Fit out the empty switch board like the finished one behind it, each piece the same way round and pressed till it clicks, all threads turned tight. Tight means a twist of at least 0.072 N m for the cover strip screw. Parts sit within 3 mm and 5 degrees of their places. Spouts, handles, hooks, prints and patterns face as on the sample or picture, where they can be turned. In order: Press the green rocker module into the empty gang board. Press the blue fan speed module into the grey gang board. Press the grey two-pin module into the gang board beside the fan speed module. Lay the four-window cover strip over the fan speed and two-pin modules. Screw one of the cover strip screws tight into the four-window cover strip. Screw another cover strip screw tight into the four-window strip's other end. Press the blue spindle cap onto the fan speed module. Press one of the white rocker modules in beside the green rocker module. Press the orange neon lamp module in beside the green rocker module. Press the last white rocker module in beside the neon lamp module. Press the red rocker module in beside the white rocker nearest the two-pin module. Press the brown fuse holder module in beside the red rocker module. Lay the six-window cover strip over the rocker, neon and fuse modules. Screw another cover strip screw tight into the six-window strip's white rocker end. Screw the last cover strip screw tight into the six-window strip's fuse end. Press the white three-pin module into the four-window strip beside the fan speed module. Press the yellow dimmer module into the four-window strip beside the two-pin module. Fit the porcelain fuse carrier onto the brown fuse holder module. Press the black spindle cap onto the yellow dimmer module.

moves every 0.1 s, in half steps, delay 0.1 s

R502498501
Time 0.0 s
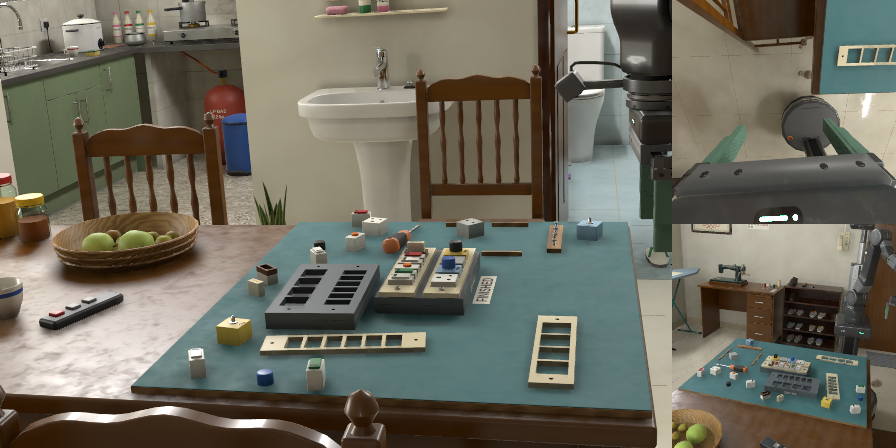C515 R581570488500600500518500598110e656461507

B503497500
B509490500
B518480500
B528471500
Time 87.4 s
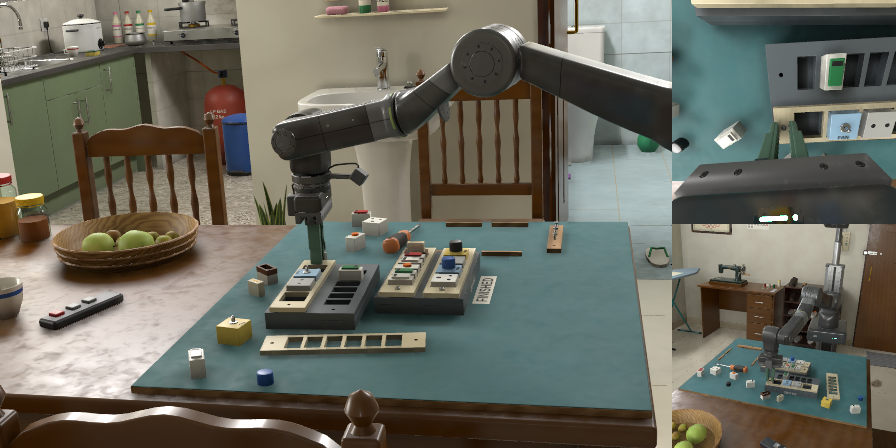C515 R486626664500600500484500401013e559536615

R504490498500498500500
R508482499500494500500
R525474505500482500500
R545472512500468500500
R569478517500450500500
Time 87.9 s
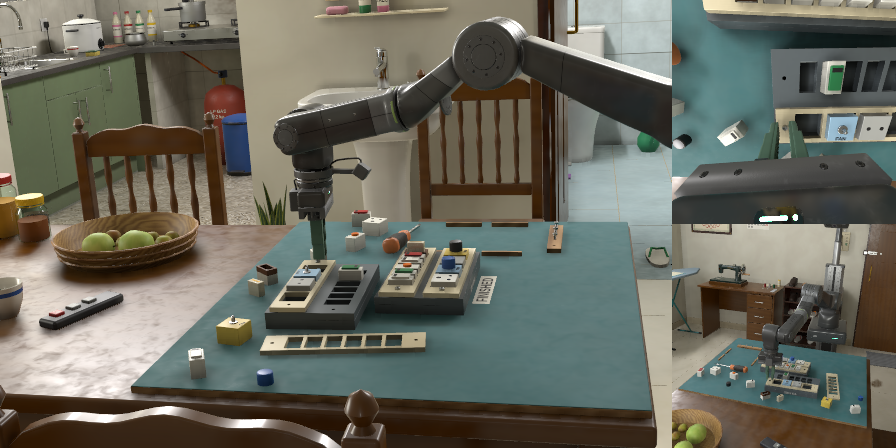C515 R488624664500600500490500400013e560532615

R586490523500436500500
R594496525500430500500
R594498525500428500500
R594498525500428500500
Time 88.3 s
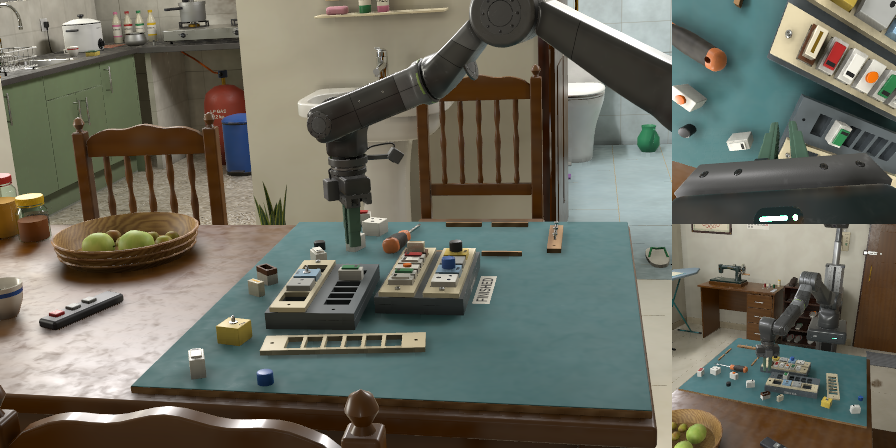C515 R505621669500600500533500406013e568517618

R594498525500428500500
R594498525500428500500
R594498525501428498500
R594498525501428498500
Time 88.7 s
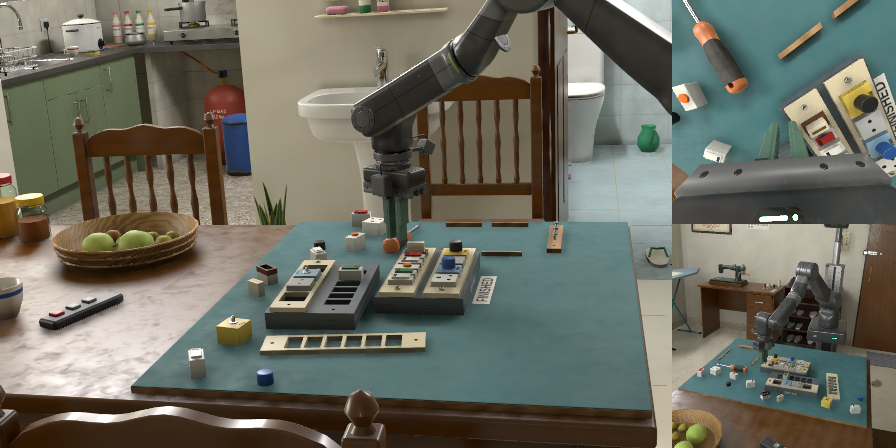C515 R525621675500600500577500436013e578506623

R596498523500426500500
R596498523500426500500
R594496525500428500500
R593498524500428500500
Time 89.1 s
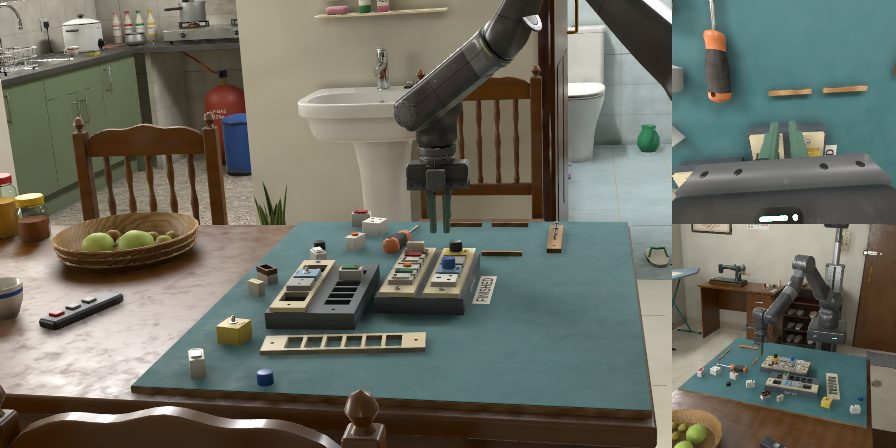C515 R545621681500600500599500485013e587499627

R593498524501428498500
R594498525501428498500
R594496525500428500500
R594498525500428500500
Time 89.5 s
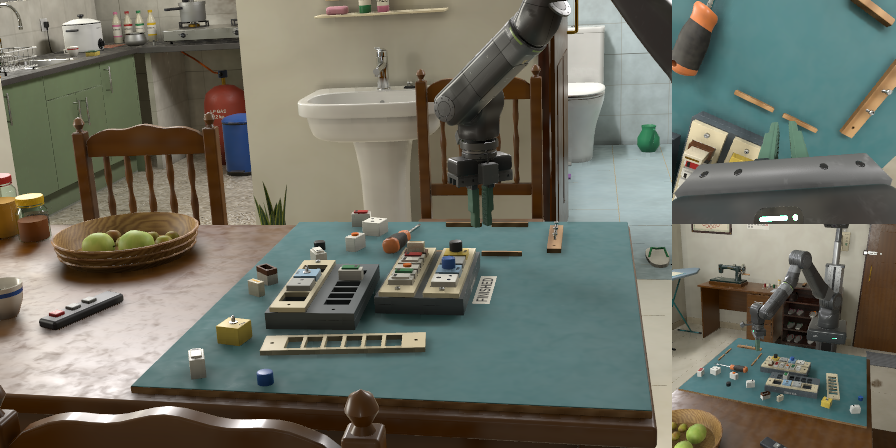C515 R565621687500600500593500538013e597494632

R594498525501428498500
R593498524501428498500
R588500523500430500500
R577508521500440500500
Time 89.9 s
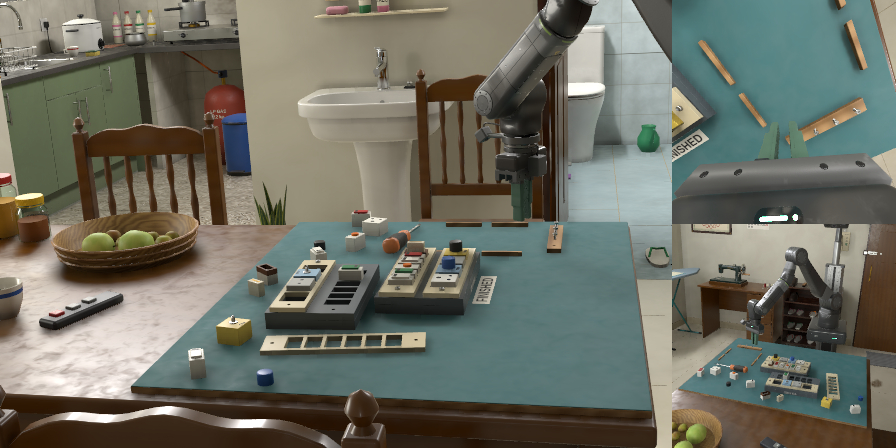C515 R585621693500600500560500580013e607491637

R562516516501452498500
R539520510501468498500
R519516503500484500500
R507510498
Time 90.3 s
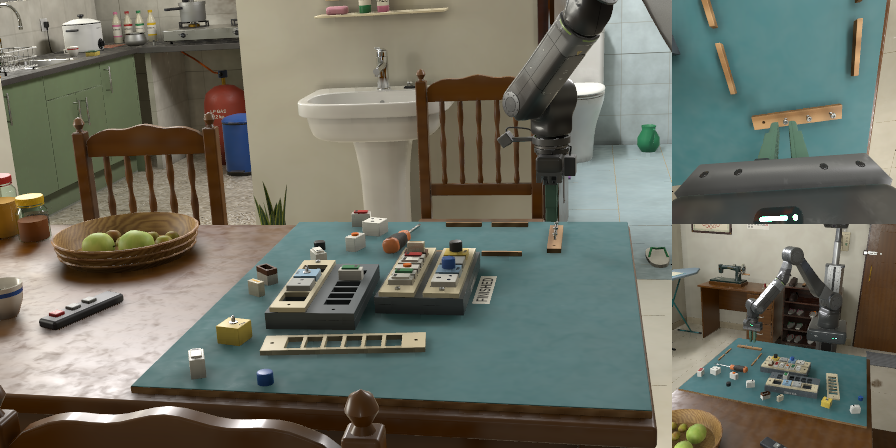C515 R599624697500600500528500596013e613492642

hold
hold
hold
R501506498500500500507
R503516500
